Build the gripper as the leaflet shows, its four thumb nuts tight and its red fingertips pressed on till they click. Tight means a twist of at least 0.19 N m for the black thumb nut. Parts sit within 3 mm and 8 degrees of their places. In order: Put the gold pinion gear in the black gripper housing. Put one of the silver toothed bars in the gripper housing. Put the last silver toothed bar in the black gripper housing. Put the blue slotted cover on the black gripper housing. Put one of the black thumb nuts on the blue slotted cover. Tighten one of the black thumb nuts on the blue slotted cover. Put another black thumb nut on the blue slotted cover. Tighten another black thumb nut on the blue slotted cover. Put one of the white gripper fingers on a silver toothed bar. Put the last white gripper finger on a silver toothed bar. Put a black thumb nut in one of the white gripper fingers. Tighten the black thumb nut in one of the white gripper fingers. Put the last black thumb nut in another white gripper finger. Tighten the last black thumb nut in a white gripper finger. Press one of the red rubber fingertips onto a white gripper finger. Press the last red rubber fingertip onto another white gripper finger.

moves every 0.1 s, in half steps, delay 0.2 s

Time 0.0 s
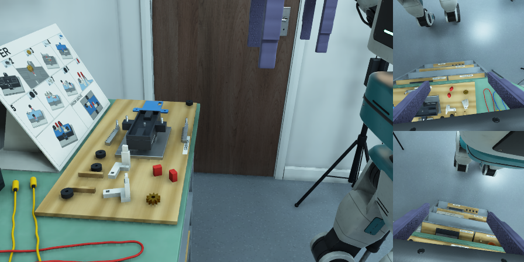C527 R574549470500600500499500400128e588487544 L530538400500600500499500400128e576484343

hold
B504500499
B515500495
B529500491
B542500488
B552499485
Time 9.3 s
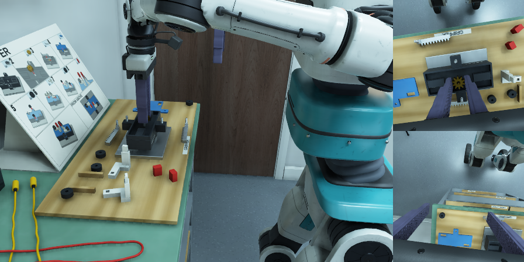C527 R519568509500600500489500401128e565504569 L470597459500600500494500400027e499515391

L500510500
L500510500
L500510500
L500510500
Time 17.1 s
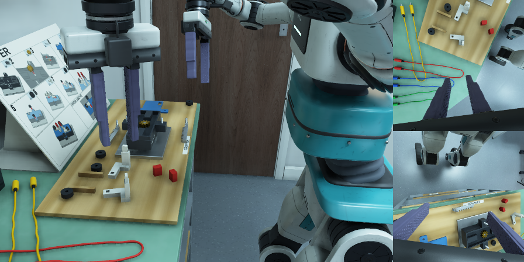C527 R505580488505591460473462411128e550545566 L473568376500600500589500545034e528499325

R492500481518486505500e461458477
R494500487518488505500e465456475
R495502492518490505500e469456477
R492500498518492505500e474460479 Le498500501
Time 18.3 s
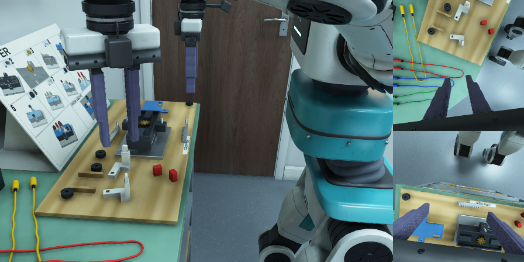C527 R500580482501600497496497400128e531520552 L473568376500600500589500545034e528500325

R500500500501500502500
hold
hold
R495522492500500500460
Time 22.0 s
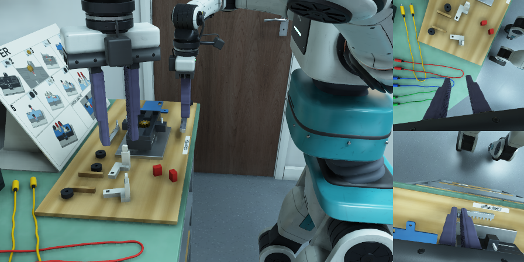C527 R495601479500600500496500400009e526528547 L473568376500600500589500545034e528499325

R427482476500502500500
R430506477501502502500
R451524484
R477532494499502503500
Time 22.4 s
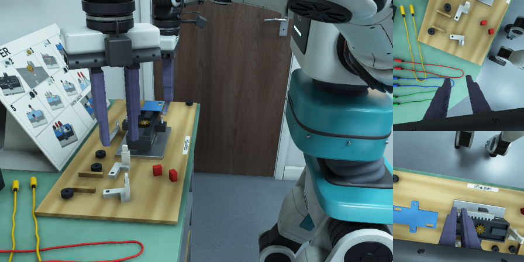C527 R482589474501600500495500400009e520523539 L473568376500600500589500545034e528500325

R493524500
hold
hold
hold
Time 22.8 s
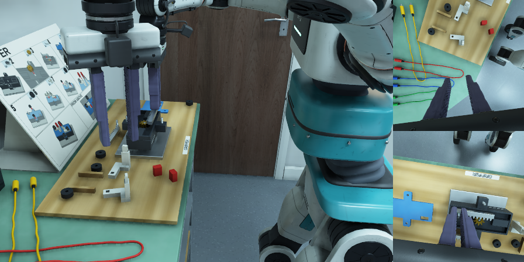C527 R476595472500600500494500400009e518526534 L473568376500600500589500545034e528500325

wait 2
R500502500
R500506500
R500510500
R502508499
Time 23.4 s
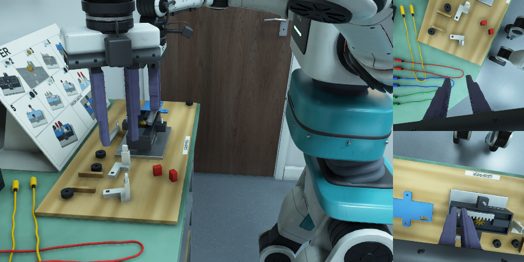C527 R476595472500600500494500400009e518526534 L473568376500600500589500545034e528500325

R501504497
R499502498
R498502501
R499502503
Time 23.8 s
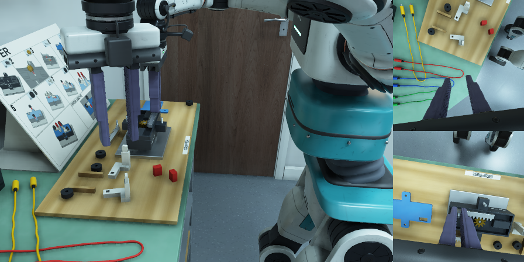C527 R476597472500600500494500400009e518527534 L473568376500600500589500545034e528500325

hold
R500502500
R500504500
R500508500
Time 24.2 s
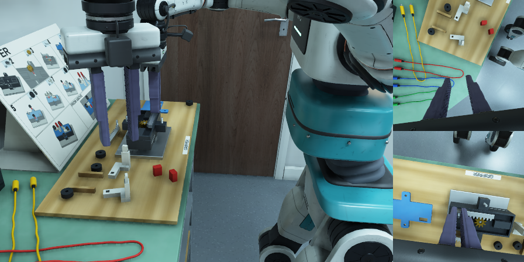C527 R476597472500600500494500400009e518527534 L473568376500600500589500545034e528500325

R500510500
R500508500
R500504500
hold
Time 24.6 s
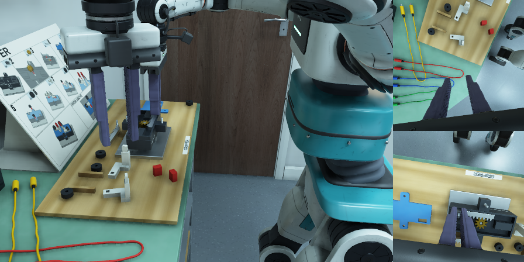C527 R476599472500600500494500400009e518528534 L473568376500600500589500545034e528500325

R500502500
hold
R500502500500500500510
R500502500500500500507
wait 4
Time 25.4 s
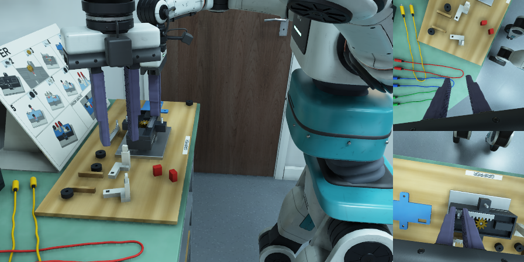C527 R476599472500600500494500400019e518528534 L473568376500600500589500545034e528500325

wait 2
R500480500
R497460499
R488454500
R474460500500502500508
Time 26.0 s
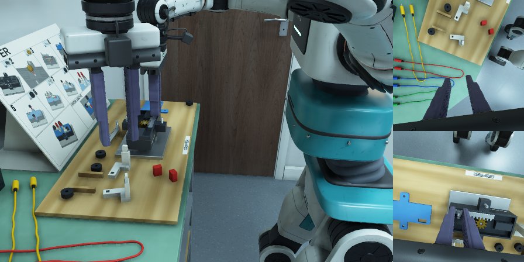C527 R476598472500600500494500400016e518528534 L473568376500600500589500545034e528500325

R444476503
R416494502500502500500
R410514504500504500500
R417528504
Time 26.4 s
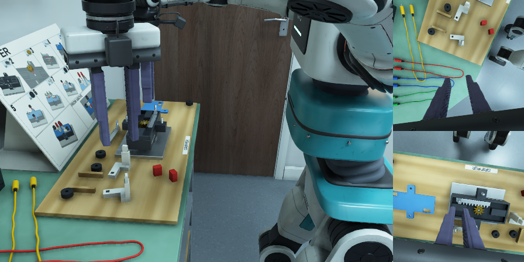C527 R469589473500600500493500400023e516524531 L473568376500600500589500545034e528500325

R437544503501502502500
R458556501501504502500
R475552502
R489538502
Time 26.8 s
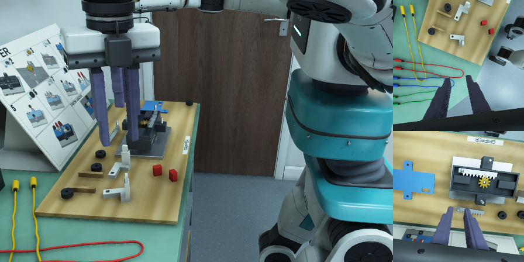C527 R452595473501600500491500400024e511528517 L473568376500600500589500545034e528499325

R496520501
hold
hold
R500500500
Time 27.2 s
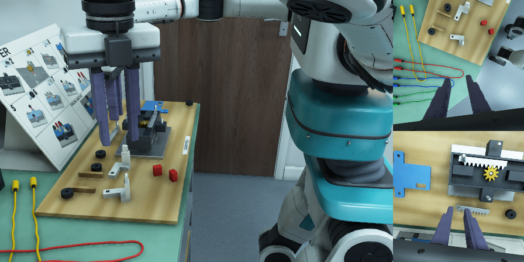C527 R448603473501600500489500401024e511532514 L473568376500600500589500545034e528500325

R500502500
R500516500
R503532501498502501500
R502536499
R501532502
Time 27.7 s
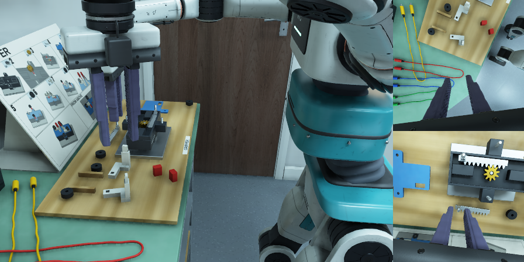C527 R448605473500600500489500401024e511533514 L473568376500600500589500545034e528500325

R500518500
R500508500
hold
hold
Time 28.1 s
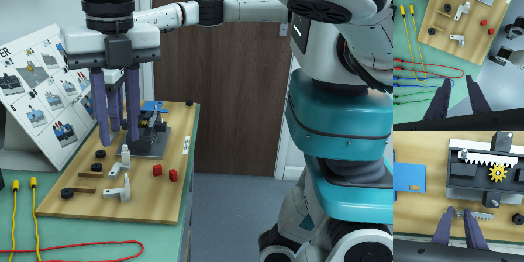C527 R449611473500600500488500401024e511536515 L473568376500600500589500545034e528500325

R500500500501500502476
hold
R500500500500500500500
hold
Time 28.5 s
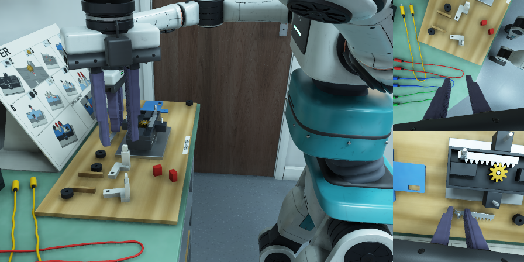C527 R449612473500600500489500401024e511536515 L473568376500600500589500545034e528500325

hold
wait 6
R501500497
hold
R500500500
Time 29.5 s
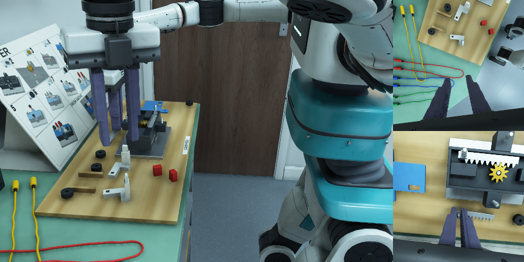C527 R449611473499600500489500401009e511536515 L473568376500600500589500545034e528500325

hold
R500496500
R500476500500508500500
R502452499500520500500
R504434495500550500500
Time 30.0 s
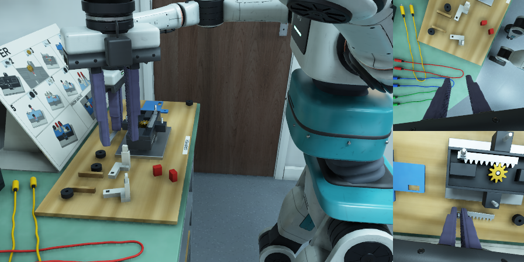C527 R449611473500600500489500401009e511536515 L473568376500600500589500545034e528500325

R505426490500582500500
R510428482499594498500
R514436477499596498500
R516448473500594500500e501462490
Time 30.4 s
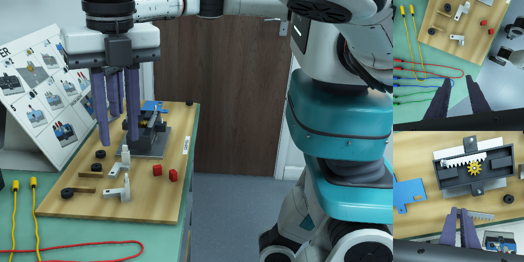C527 R449598472499600500452500412009e511529515 L473568376500600500589500545034e528500325

R517456467500592500500e501468487
R519464464500592500500
R521470460499594498500
R525476455497596499500
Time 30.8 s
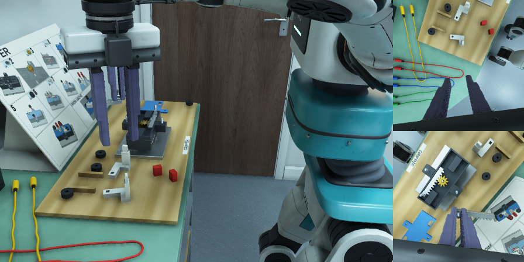C527 R453586466500600500406500466009e511522513 L473568376500600500589500545034e528499325

R526480452498598501500
R526488452500594500500
R525494455500586500500
R519498464500570500500
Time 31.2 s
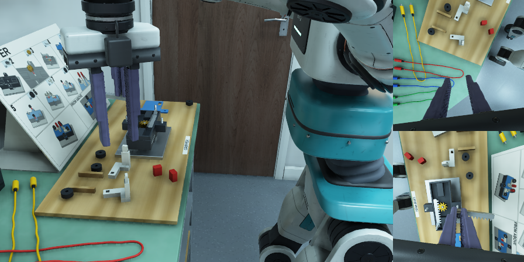C527 R458580456500600500408500538009e511518509 L473568376500600500589500545034e528499325

R515504471500554500500
R510518479500552500500
R507534486500558500500
R505550492498568501500
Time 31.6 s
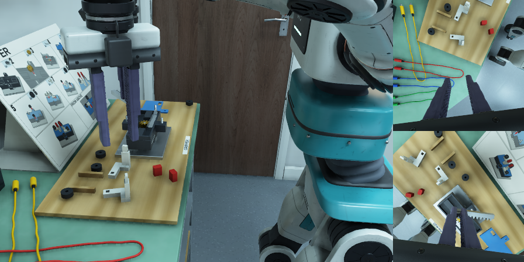C527 R463579448500600500441500581009e511517505 L473568376500600500589500545034e528499325

R504560495498572501500
R501552497500558500500
R499536498500540500500
R500520500500520500500
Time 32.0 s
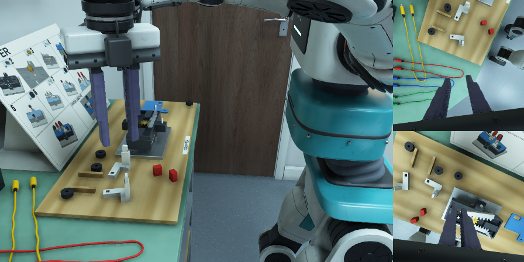C527 R464590445500600500487500599009e510521505 L473568376500600500589500545034e528499325

hold
hold
R500498500500500500500
hold
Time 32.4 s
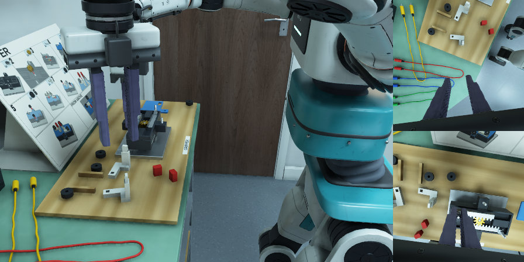C527 R464595445500600500506500600009e510523504 L473568376500600500589500545034e528499325

R500502500
R500506500
R500508500
R500508500
hold
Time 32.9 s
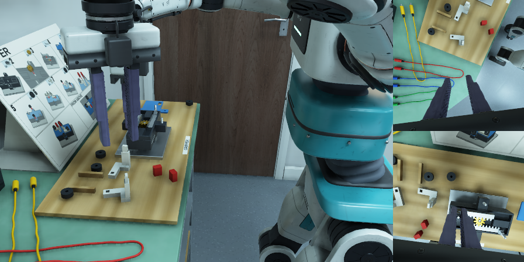C527 R464596445500600500506500600009e510524504 L473568376500600500589500545034e528499325

R499502503
R500502500
R501502497
hold
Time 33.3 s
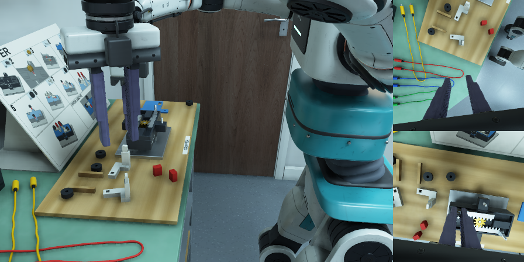C527 R464597445500600500506500600009e510524504 L473568376500600500589500545034e528499325

R500500500
R498504501
R500508500
R500510500
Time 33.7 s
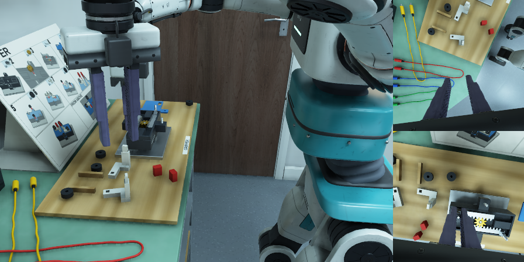C527 R464597445500600500506500600009e510524504 L473568376500600500589500545034e528499325

R500508500
R500504500
hold
hold
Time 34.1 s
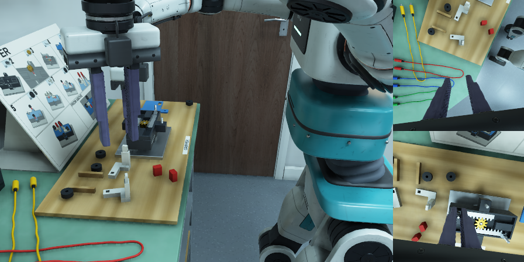C527 R464599445500600500506500600009e510525504 L473568376500600500589500545034e528499325

R500502500500502500510
R500502500500502500507
R500502500500500500500
hold
hold
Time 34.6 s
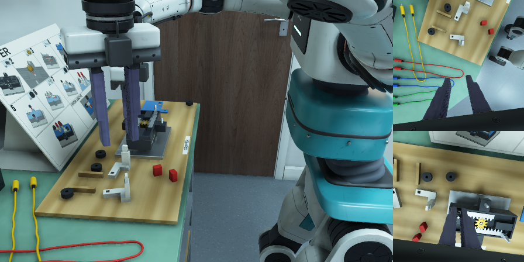C527 R464599445500600500507500600009e510525504 L473568376500600500589500545034e528499325

hold
hold
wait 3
R500474500
R501450502
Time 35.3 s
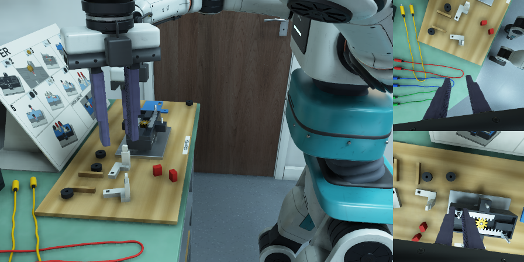C527 R464599445500600500507500600016e510525504 L473568376500600500589500545034e528499325

R499444506500498500500
R501450516500494500540
R503468548500482500540
R506488582500466500540
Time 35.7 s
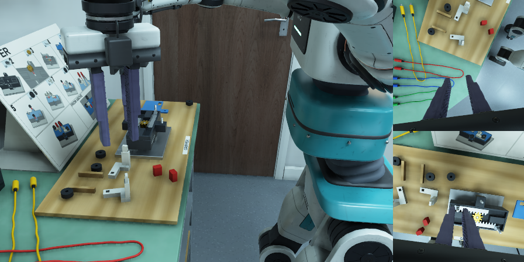C527 R464589446500600500505500600016e510521505 L473568376500600500589500545034e528499325

R507500605500448500540
R507504617502436499535
R508508622501428497500e533504591
R508512622501422497500e541504588
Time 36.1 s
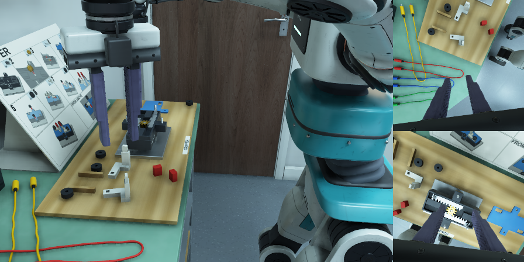C527 R465586465499600500474500597070e513519520 L473568376500600500589500545034e528499325

R508518622502420499500
R507526620502422499500
R506536615502424499500
R506546608500426500500
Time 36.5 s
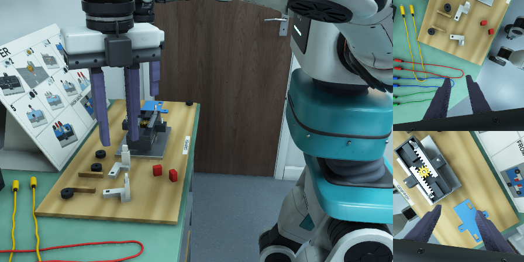C527 R466590493499600500424500565076e522521540 L473568376500600500589500545034e528499325

R506560589502438499500
R503570567502450499500
R502562537502466499500
R501544516500480500500
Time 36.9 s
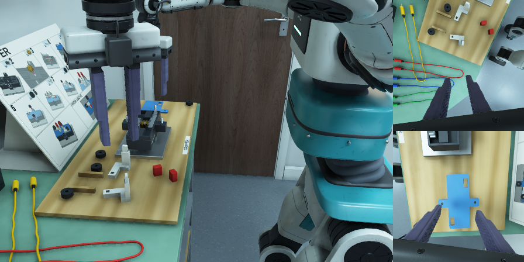C527 R467602514500600500402500520076e531527553 L473568376500600500589500545034e528499325

R501522504
R500506500500498500500
hold
hold
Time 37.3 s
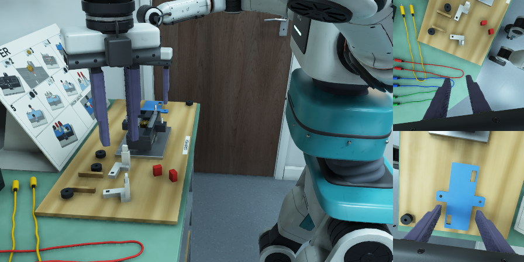C527 R468610518500600500400500507076e532532555 L473568376500600500589500545034e528499325

R500516500
R500530500
R498524501
hold
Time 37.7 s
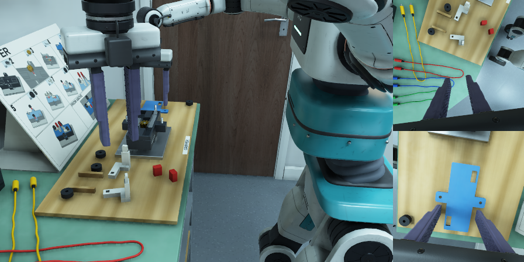C527 R468612518500600500400500506076e532532554 L473568376500600500589500545034e528499325

hold
R502500499501500502460
R500500500501500502460
R500500500500500500460
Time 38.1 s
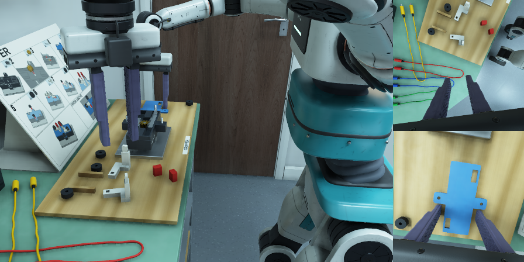C527 R467614518500600500400500506076e532534554 L473568376500600500589500545034e528499325

R500500500500500500460
R500500500500500500490
R500500500500500500490
R500500500500500500490
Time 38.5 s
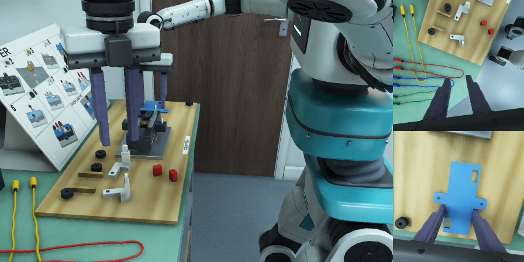C527 R468614518500600500400500506059e532534554 L473568376500600500589500545034e528499325

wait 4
R499478498
R499452496
R501426483
R503412467
R503418443e480456477 L500500500
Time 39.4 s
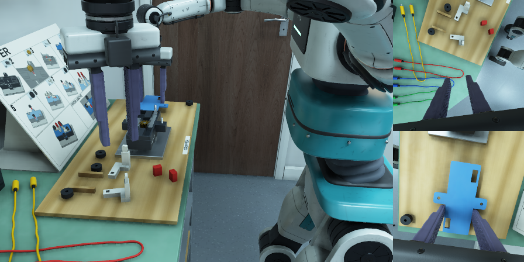C527 R467607517499600500400499506059e532532555 L473568376500600500589500545034e528499325

R504436421
R503458402
R504478392
R504492390
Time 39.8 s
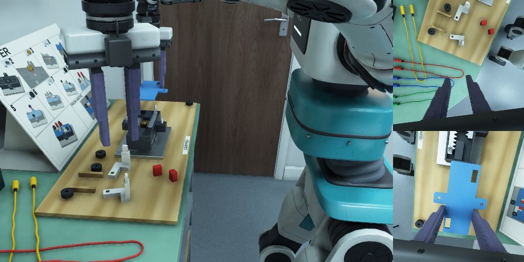C527 R468591503499600501400499506059e529523550 L473568376500600500589500545034e528499325

R504498390
R504502397
R505506409
R502508434
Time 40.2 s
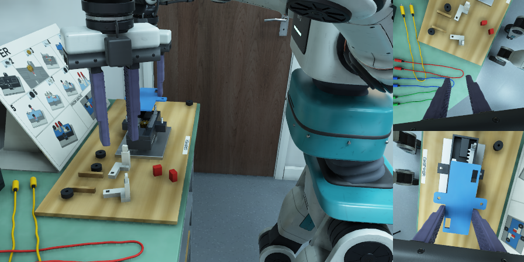C527 R470589478500600501400500506059e520522537 L473568376500600500589500545034e528499325

R503508460
R501506483
hold
hold
